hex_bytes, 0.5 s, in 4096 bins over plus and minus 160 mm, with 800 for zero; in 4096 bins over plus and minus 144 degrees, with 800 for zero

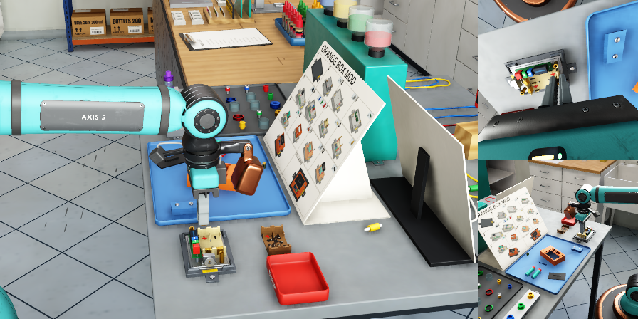R -66 697 1129, 0 100 0, -17 0 98, 6. Camera 756, 0 45 89, 100 -1 0

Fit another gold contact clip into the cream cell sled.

8167FD84D800800800FF5
